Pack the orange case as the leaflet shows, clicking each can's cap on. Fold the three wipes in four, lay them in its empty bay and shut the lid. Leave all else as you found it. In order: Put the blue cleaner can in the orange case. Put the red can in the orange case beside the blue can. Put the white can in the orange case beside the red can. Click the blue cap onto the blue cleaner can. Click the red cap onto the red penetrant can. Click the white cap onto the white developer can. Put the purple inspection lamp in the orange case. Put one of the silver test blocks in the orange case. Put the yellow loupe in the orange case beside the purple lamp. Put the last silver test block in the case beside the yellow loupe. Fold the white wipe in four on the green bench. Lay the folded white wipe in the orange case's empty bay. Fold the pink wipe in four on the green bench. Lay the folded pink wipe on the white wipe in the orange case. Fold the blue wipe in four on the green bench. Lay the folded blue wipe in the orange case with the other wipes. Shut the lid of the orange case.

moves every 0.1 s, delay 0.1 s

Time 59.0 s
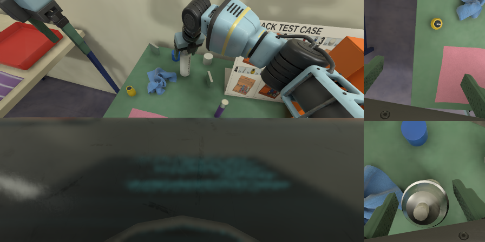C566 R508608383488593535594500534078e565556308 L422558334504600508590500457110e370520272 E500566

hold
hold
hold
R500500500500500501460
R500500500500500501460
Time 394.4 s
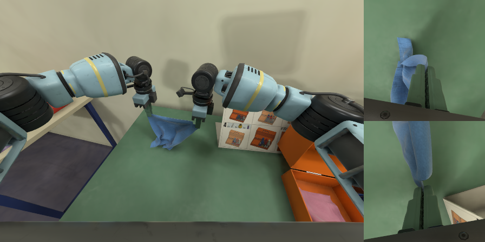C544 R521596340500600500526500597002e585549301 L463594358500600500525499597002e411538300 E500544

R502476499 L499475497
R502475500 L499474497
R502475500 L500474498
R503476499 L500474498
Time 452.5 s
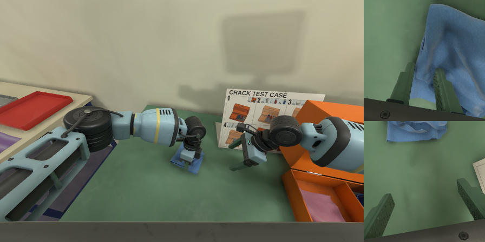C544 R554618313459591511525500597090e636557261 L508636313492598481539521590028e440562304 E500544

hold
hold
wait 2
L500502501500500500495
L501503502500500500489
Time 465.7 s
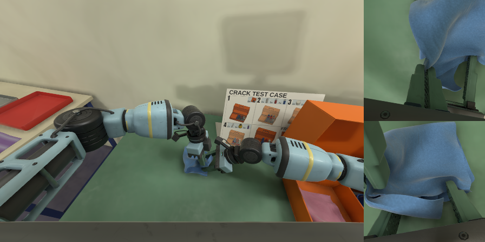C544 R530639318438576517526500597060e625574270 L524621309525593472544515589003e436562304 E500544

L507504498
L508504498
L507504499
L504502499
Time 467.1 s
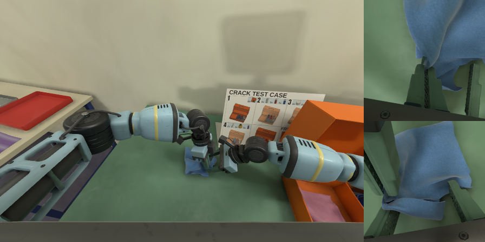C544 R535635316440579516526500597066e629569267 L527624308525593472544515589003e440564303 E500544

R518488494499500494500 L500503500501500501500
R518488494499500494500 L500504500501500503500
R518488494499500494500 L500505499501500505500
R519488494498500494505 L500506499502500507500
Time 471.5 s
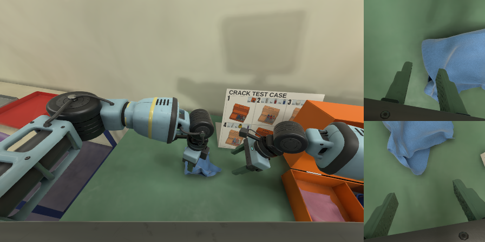C544 R554620308461591511528501596078e637557259 L508618307496599491548510587038e435550305 E500544

R481498498497508495493 L469488512506507497500
R479498498496508495500 L469489512505507497500
R479498497496508495496 L469490513504507498505
R479498498496508494500 L469492513502507499500
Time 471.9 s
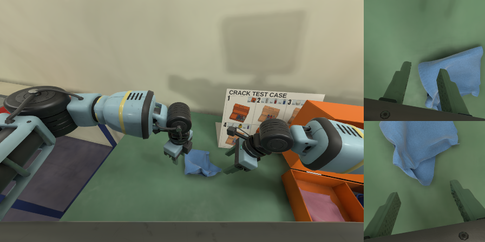C544 R547619308468594510538503592067e632558267 L496614311500600498557502582043e423547304 E500544

R478498497496508494496 L468493513501508500504
R478498498496508495500e477498527 L468494513500509500500e472492491
R479498498496508495497 L468494514500508500500
R480500497496508495500 L468494514500508500500
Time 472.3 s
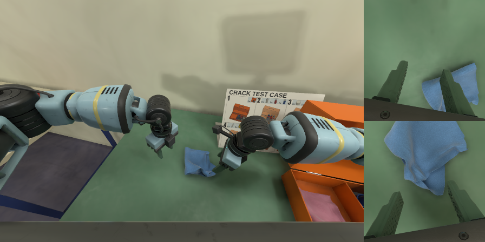C544 R536618307478597507551505586060e620558281 L481610318500600500567500574047e407543299 E500544

R479502497496507495500 L468494514499509500505
R479505498497507496500 L468494513499509500500
R480507499498507496495 L468494514500508501504
R481510500498506496500 L468494514500508501500
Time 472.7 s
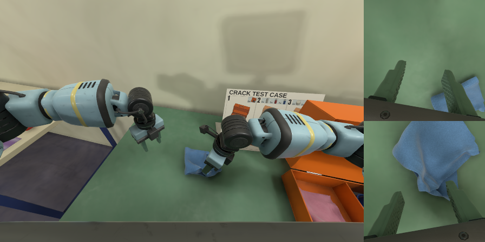C544 R527620306486599504560505580055e609560289 L467608324500600500577500564056e396543294 E500544

R481512500498506496500 L468494514500509500500
R482513500498506497500 L468494513500509500500
R482512499498506497496 L469494513500508500504
R481512499499506496500 L475495511500506500500
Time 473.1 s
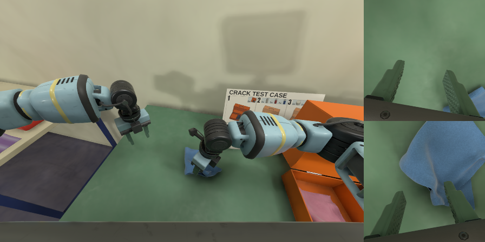C544 R520625306491600503567504575051e601562294 L455605329500600500584500555060e390542290 E500544

R481512500499506496500 L482497508500505500500
R481512500498506496500e474504509 L490499504
R482512500498506497497
R485510500499505498500 L500500500
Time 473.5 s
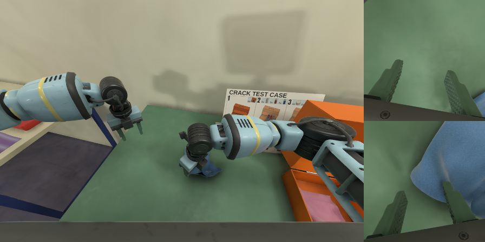C544 R511631307498600500574501567048e587566299 L448604332501600500587500550060e386542287 E500544

R490507499500504498500
R495503500
R498501500
hold
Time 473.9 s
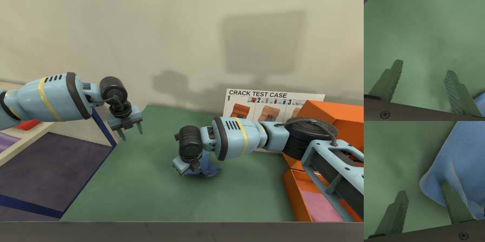C544 R508632307500600500576500564048e583567300 L448604332500600500587500550060e386542287 E500544

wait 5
R500500501
hold
hold
hold
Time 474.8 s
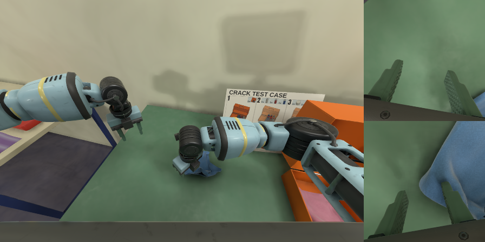C544 R508633307500600500576500565048e583567299 L448604332500600500587500550060e386542287 E500544

hold
R501504500500500499496
R502507500501500498493
R502509501
R502509501501500499497
R502509501502500498500
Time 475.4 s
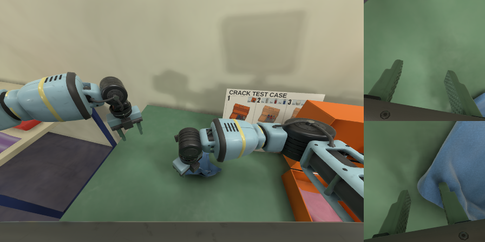C544 R509636307502600501576498565038e583569299 L448604332500600500587500550060e386542287 E500544

R502508501
R501505500501500499500
hold
R500500500
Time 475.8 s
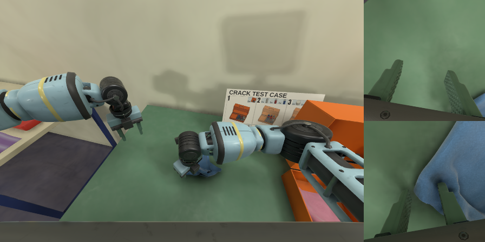C544 R510638307504600503576495565038e582569299 L448604332500600500587500550060e386542287 E500544

hold
hold
R500502500
R500503500
R500504500
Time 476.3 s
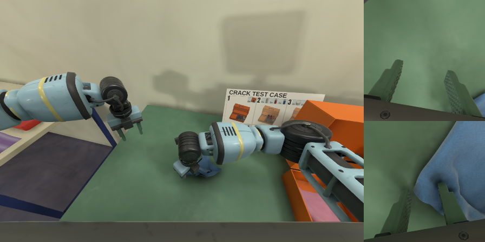C544 R510639307504600503576495565038e582570299 L448604332500600500587500550060e386542287 E500544

R499504500
hold
hold
hold
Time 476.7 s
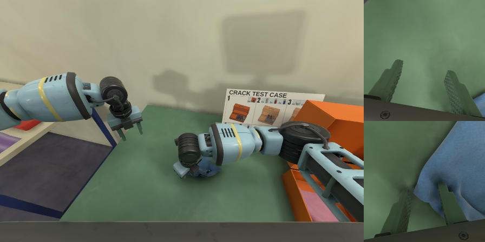C544 R510640307504600503576495565038e582570299 L448604332500600500587500550060e386542287 E500544

R500501500
R500502500
R500502500
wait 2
R501502500500500500492 L500500500
R502501501
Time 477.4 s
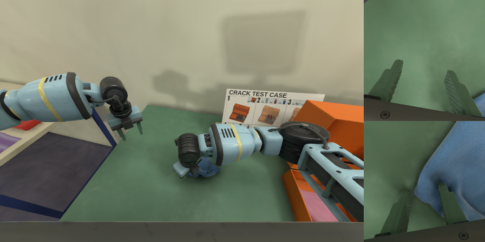C544 R510640307504600504576495565038e582571299 L448604332500600500587500550060e386542287 E500544

R503501502500500500484
R503501503
R503501503499500500493
R503501503
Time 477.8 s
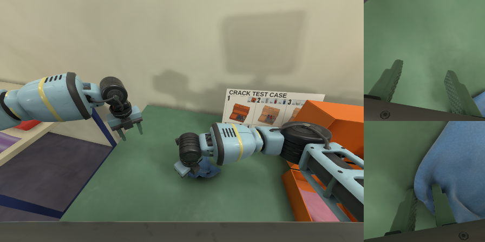C544 R511640308504600504576494565017e582570299 L448604332500600500587500550060e386542287 E500544

R503501503500500500493
R504501503
R503501503500500500495
R503501503
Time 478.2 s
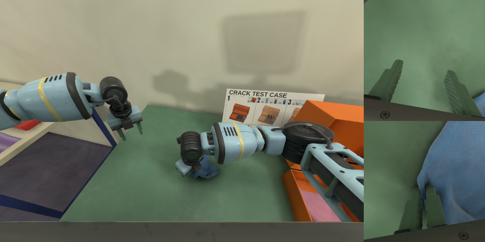C544 R512640309504600503576495565003e584570299 L448604332500600500587500550060e386542287 E500544

R503501503
R503501502
hold
hold
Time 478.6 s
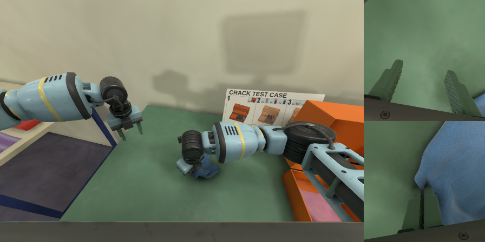C544 R513640310504600503576495565003e584570298 L448604332500600500587500550060e386542287 E500544

hold
R501496500
R502491500
R501488501
R501489500
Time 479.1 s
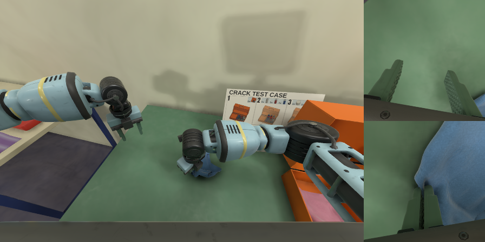C544 R513637310504600503576495565003e585568299 L448604332500600500587500550060e386542287 E500544

R501489500e502491502
R502489501
R501493501
hold
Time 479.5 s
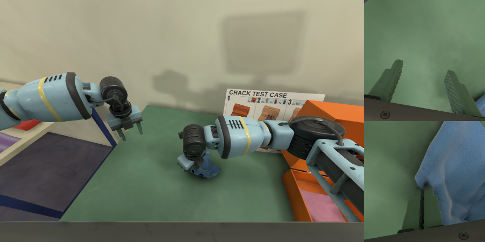C544 R514633310504600503576495565003e586565299 L448604332500600500587500550060e386542287 E500544

R500500500
hold
R500499500
R501494500
R502488499
R503481499500500501500
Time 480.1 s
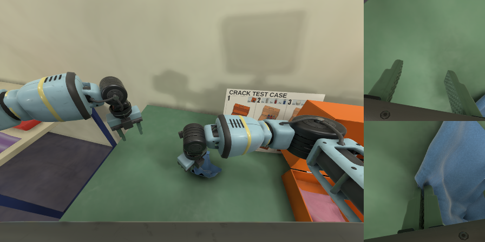C544 R514631310504600503576495565003e586564299 L448604332500600500587500550060e386542287 E500544

R504476498
R505473498499500500500
R504472498499500500500
R504472498499500501500
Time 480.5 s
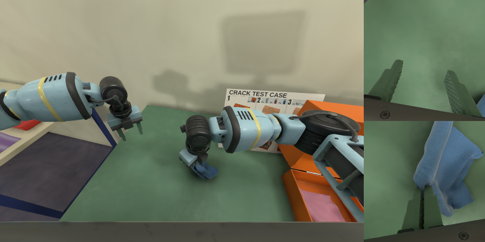C544 R515622310503600503576496565003e589560299 L448604332500600500587500550060e386542287 E500544

R505473498e506483500
R505473499
R504473499499500500500
R504473498
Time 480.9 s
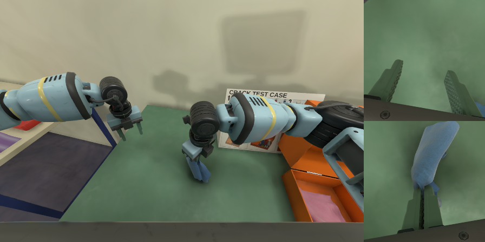C544 R517608309501600502576498564003e592552299 L448604332500600500587500550060e386542287 E500544

R505473498
R504472498499500501500
R504473499
R504479499
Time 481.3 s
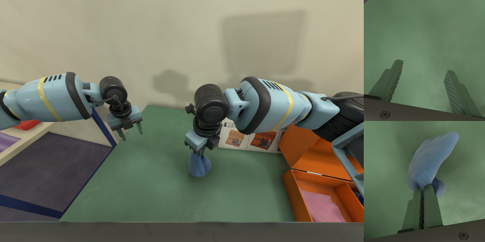C544 R519597308501600501576499565003e593547299 L448604332500600500587500550060e386542287 E500544

R503485499
R501492499
hold
hold
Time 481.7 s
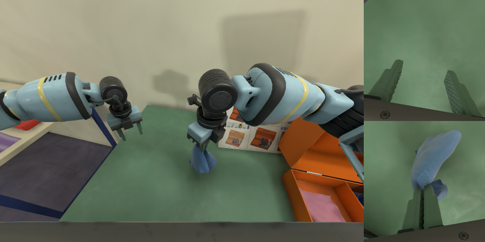C544 R520590308500600500576500565003e594544298 L448604332500600500587500550060e386542287 E500544

hold
hold
hold
hold
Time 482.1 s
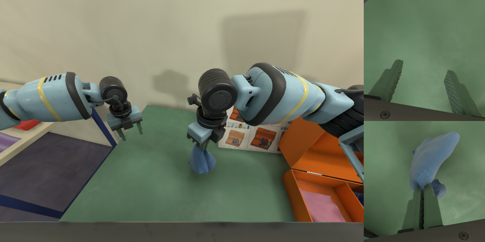C544 R520590308500600500576500565003e594544298 L448604332500600500587500550060e386542287 E500544

hold
hold
hold
hold
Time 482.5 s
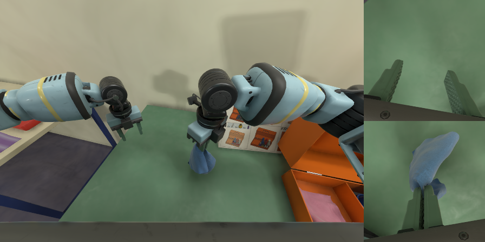C544 R520590308500600500576500565003e594544298 L448604332500600500587500550060e386542287 E500544

hold
hold
hold
hold
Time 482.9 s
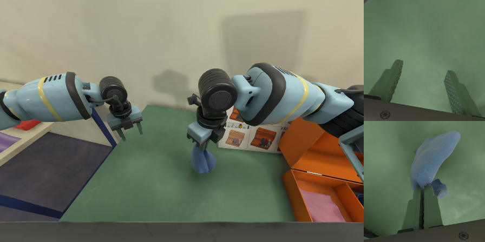C544 R520590308500600500576500565003e594544298 L448604332500600500587500550060e386542287 E500544

hold
hold
hold
hold
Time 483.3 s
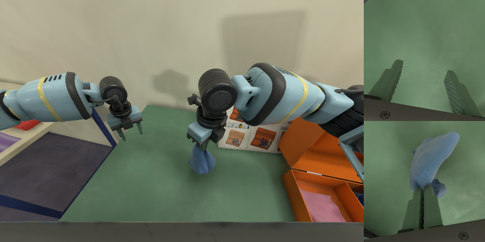C544 R520590308500600500576500565003e594544298 L448604332500600500587500550060e386542287 E500544

hold
hold
hold
hold
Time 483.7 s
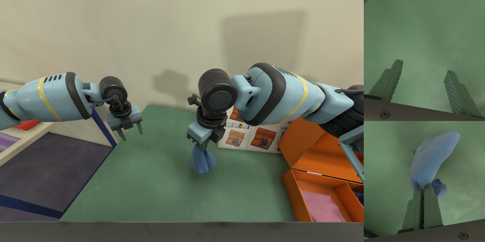C544 R520590308500600500576500565003e594544298 L448604332500600500587500550060e386542287 E500544

R503501504
R507502508
R512503513
R516503516
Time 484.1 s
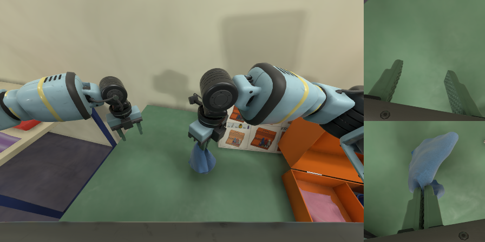C544 R522591310500600500576500565003e597545297 L448604332500600500587500550060e386542287 E500544

R517503517
R516503518e512499494
R516503518
R516503517
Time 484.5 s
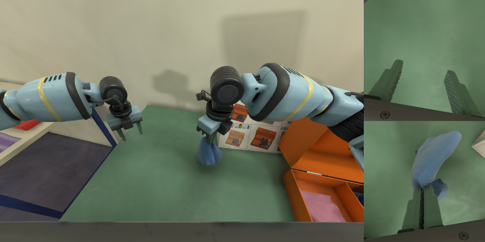C544 R529592317500600500576500565003e602545295 L448604332500600500587500550060e386542287 E500544

R513507514
R510509511
R502513504
R495518497
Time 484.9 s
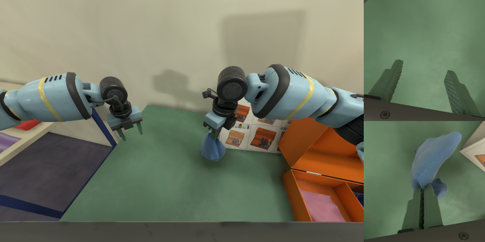C544 R535595323500600500576500565003e604548294 L448604332500600500587500550060e386542287 E500544

R491521493
R491521492500501501500
R490519491
R488518490
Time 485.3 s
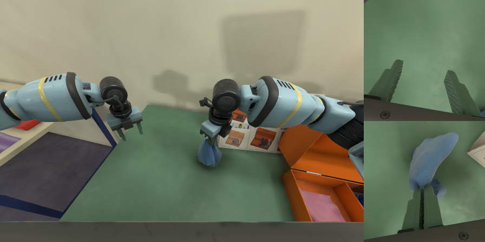C544 R531604320500600500577500564003e602552294 L448604332500600500587500550060e386542287 E500544

R486517489
R486517489
R487516488e491506504
R487517488
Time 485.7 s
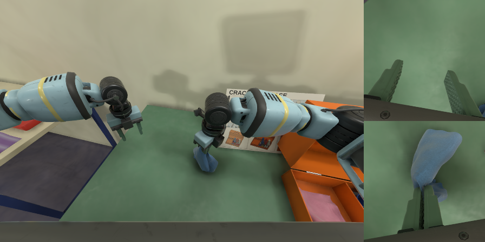C544 R526611316500600500577500564003e599556296 L448604332500600500587500550060e386542287 E500544

R487516489
R486516489
R486517489499500501500
R487517488
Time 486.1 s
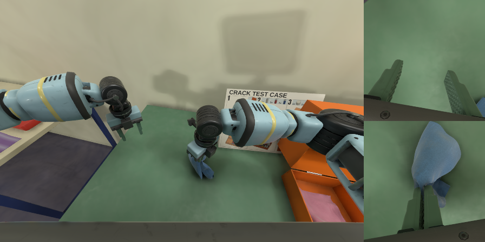C544 R519619310500600500577500564003e593561298 L448604332500600500587500550060e386542287 E500544

R487516488
R487516489
R487517489
R486517489
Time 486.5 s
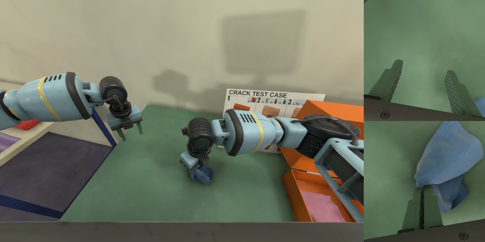C544 R514626305500600500577500564003e588566298 L448604332500600500587500550060e386542287 E500544

R486516489
R486516488
R486514487
R485511487
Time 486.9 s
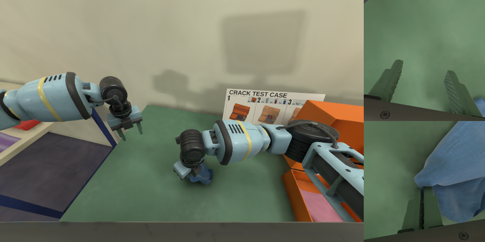C544 R508634300500600500577500564003e582571299 L448604332500600500587500550060e386542287 E500544

R487508489
R491505491e491502501
R495502495e495499501
hold
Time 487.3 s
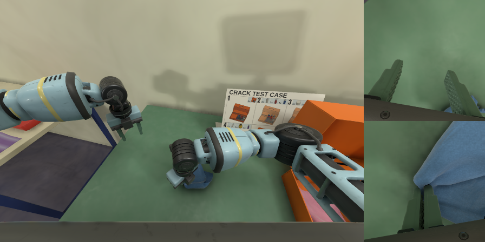C544 R503637296500600500577500564003e578572299 L448604332500600500587500550060e386542287 E500544

hold
hold
R498501499500500500510
R496501497500500500528
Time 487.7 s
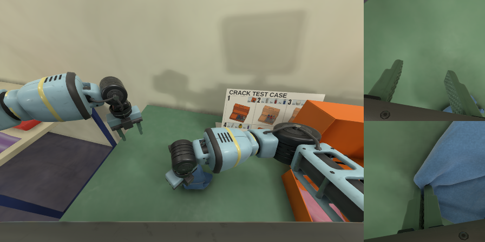C544 R502637296500600500577500564003e578572299 L448604332500600500587500550060e386542287 E500544

R495501495
R493501494
R492501493
R492501493
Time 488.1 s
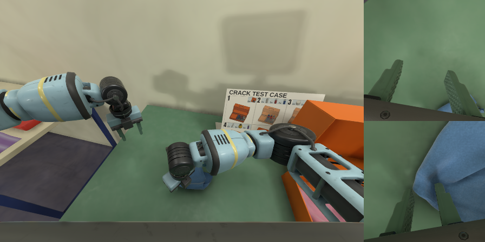C544 R500637294500600500577500564031e575573299 L448604332500600500587500550060e386542287 E500544

R492500493
R493499493
R494499495
R496500496
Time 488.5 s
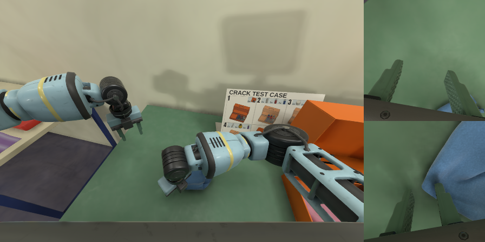C544 R496637291500600500577500564031e571574300 L448604332500600500587500550060e386542287 E500544

R498500498
hold
hold
R500492500500499500506
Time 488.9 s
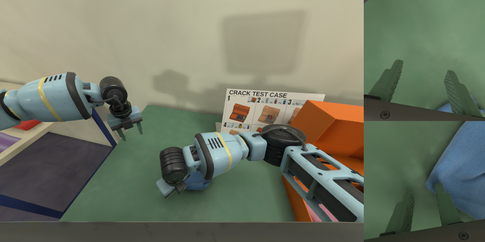C544 R496637290500600500577500564031e570574300 L448604332500600500587500550060e386542287 E500544

R501483500500499500516
R501474500
R503470500500500500508
R510472502501497502500
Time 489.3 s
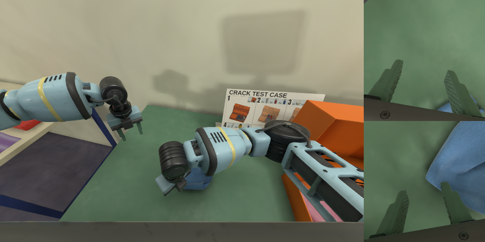C544 R496627290500600500576500565052e571569301 L448604332500600500587500550060e386542287 E500544

R518479504502494503504e525485501
R526487506503492505500e536488497
R531493507504490506505e545493491 Le501496500
R534495507504489507500e550495485
